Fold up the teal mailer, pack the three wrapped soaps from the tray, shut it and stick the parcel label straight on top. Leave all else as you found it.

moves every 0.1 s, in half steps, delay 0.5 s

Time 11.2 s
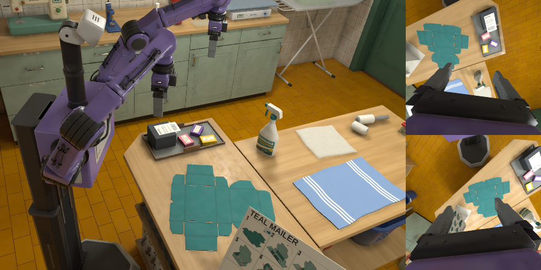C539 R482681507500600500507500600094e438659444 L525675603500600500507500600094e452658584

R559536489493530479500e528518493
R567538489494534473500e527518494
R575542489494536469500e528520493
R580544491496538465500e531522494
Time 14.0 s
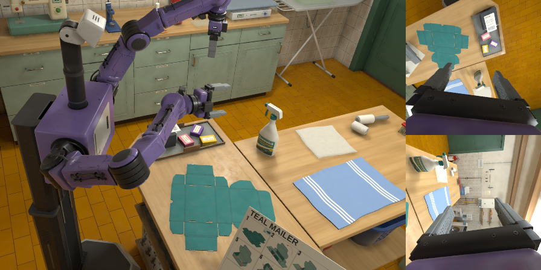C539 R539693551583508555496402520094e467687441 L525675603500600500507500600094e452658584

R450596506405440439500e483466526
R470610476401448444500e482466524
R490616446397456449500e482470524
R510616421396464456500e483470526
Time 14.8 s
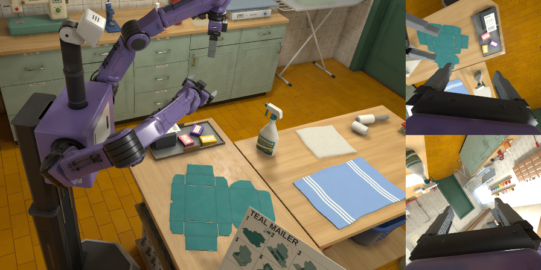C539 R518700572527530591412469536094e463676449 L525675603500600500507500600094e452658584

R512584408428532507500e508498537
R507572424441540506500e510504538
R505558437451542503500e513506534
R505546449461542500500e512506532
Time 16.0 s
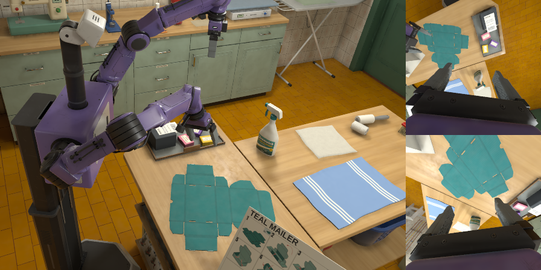C539 R523738536533594506417526549094e463673461 L525675603500600500507500600094e452658584

hold
hold
hold
R500500500
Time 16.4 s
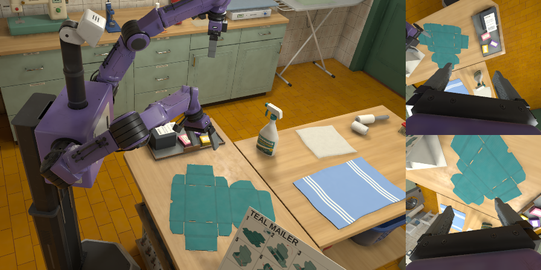C539 R524740532537592492426535557094e464674464 L525675603500600500507500600094e452658584

hold
hold
R501510502499496498460 L505518493500504500500
R502522503499492498460 L511538487500510500500
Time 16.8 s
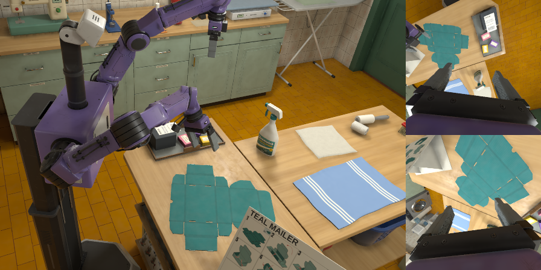C539 R525740531539591487430539559094e464674465 L525675603500600500507500600094e452658584

R505542509495486496460 L521574472498520501500
R510558510494482494460 L529602462498530501500
R512572514493478492463e524530509 L536626454498536501500
R512578514492476491500e526534508 L539636452498540501500e510518448
R512580516492474491500e527536510 L541642451498540501500e511514471
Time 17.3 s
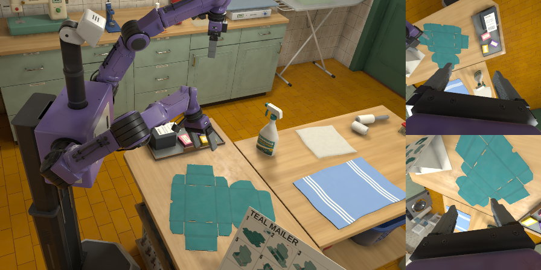C539 R525741531540591487429540559062e464674465 L525676602500600500508500600094e452658584

R510580517492474491500e524536514 L542644448498540501500e514510496
R508580518491474492500e525538516 L540644449498540501500e518506515
R510580517491474492500 L539642448498542501500e526510524
R512580516491474492500 L541642447498542501500e536518519
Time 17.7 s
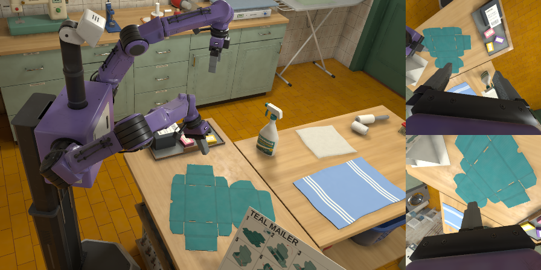C539 R526750532544589488425543551000e467677466 L529692597499600499523501597094e452659577

R512582516493474492500 L542642444497542499500
R512582516493474492500 L543642446497540499500e553536509
R510580517492474491500 L543642446497540499500e559546506
R510580517492474491500 L541642447497540499500
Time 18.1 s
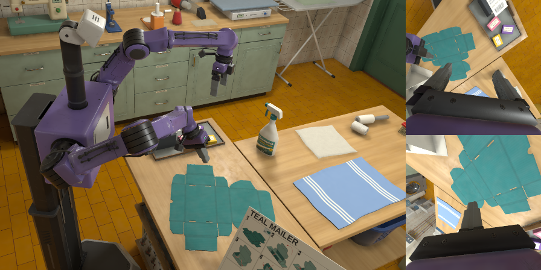C539 R528762535549586490422549538000e471683468 L536714589498600498543503590094e454661574

R509580520492474491500 L542644448497542499500
R511580519492474491500 L541644447497542499500
R510580517491474492500e516552521 L541644447498540501500
R510578517493476492500 L541644447497540502500
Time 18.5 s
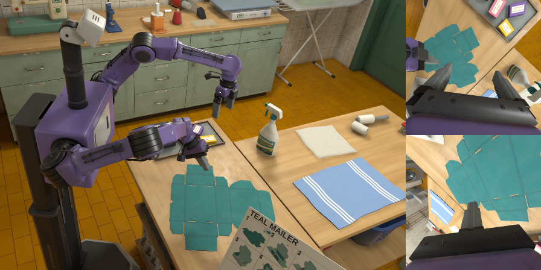C539 R530775537554584493419554524000e474689471 L542736580496600498562504578094e461665576

R509576516494478494500 L541644447497540502500
R509572516495484496500 L542642448497538499500
R507568517 L538640450497534499500
R507564517 L532632456497526499500
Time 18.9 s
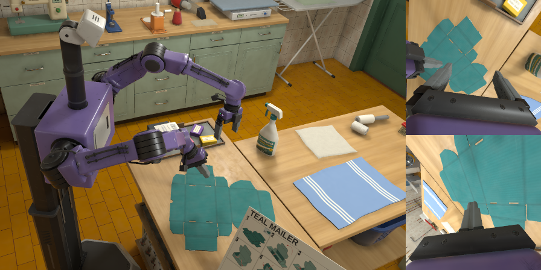C539 R532787540559581497420559511000e477696475 L548759572495600498578505562094e470674576

R505558516 L525622463497516499500
R504548511e504542514 L519598473499508498500
R502536508e503534510 L512574481
R500522504 L507542489
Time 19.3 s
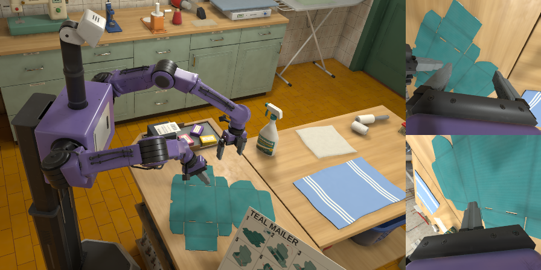C539 R533799543561579501421561499000e479704478 L555781564493600498589507544094e481690575

hold
R498504501
hold
hold
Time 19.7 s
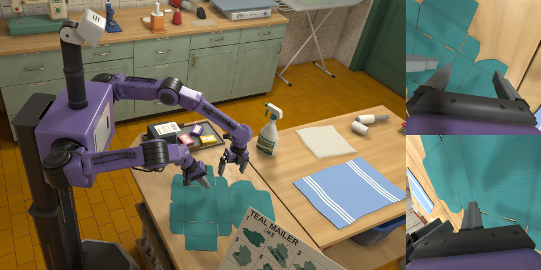C539 R534808545561579501421561498000e480711483 L558799559493600498593508535094e487708574

R502508503 L500502500
R500516504 L501504502
R500526507 L501508502
R500534507501500497500 L500510504
R500534507 L500512504
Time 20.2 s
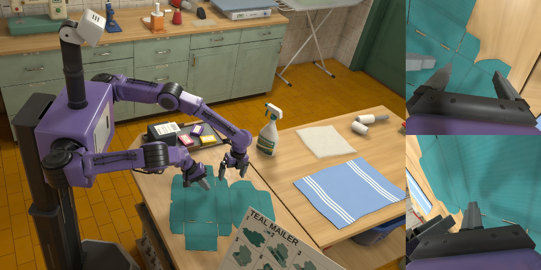C539 R534810546561579501421561499000e480714483 L559803558493600498593507535094e488713573

R500528504 L500512504
R499520503 L500510504499502498500
hold
L501504502
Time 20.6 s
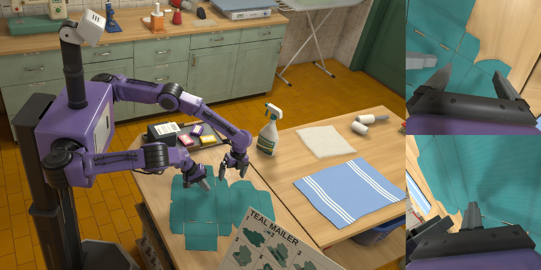C539 R535813546561579501421561498000e480715484 L559804558493600498593507535094e488714573

hold
hold
hold
hold
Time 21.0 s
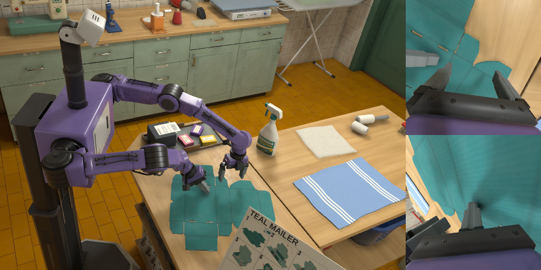C539 R535816547563578501422563499000e480719486 L559806559494600498593507535094e488715574

hold
hold
L503502501
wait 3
R497508499
R490506499
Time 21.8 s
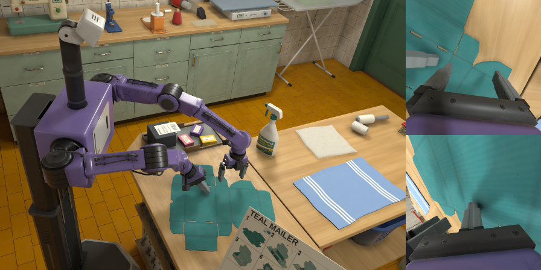C539 R535816547563578501422563499000e480719487 L559806559494600497594506535094e488715574

R476504498
R454504496
R433504495
R420504493
R413504493
R413504493
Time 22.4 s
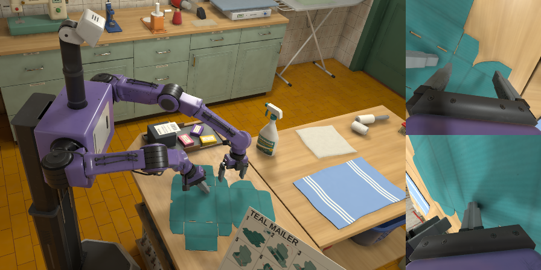C539 R535816547563578501422563499000e480719487 L559806559494600497594506535094e488715574

R413504493
R420502493
R427502493
R444502495 L500500500
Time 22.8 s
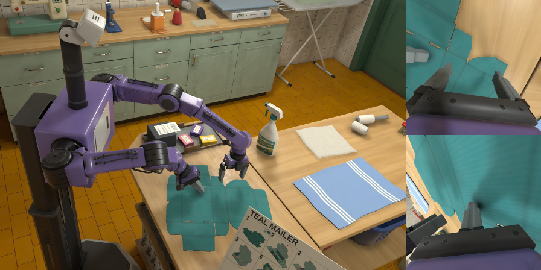C539 R527816547563577501423563499000e480716487 L559806559494600497594506535094e488715574

R463502496
hold
R492502498499500503500
hold
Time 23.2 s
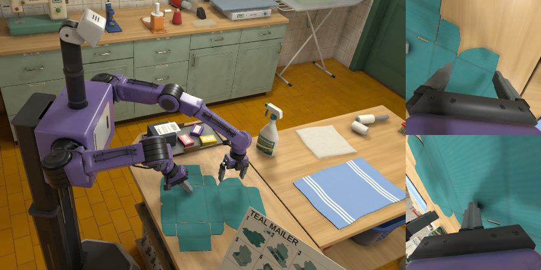C539 R514816546563577501423563499000e479712488 L559806559494600497594506535094e488715574

hold
hold
R497502499
R488500500
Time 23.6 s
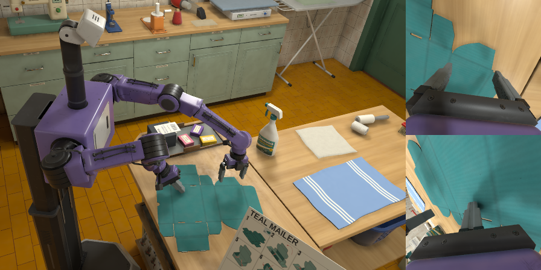C539 R507816545563578501422563499000e478710489 L559806559494600497594506535094e488715574

R478500501
R463502503
R454502504
R458502503
R469500502
